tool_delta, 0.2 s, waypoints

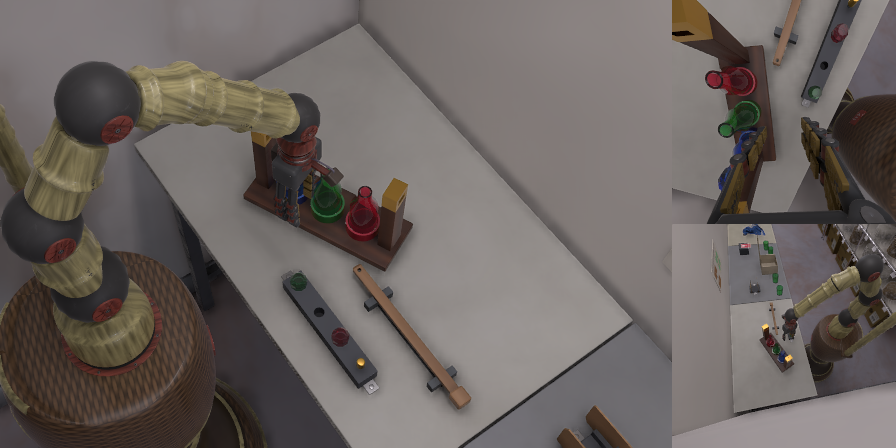R -51 1564 926, 0 100 0, -54 0 -84, 56. Base. Camera 1756, 1 87 49, 100 -1 0

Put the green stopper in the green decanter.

R526541538500500509500 B500500500
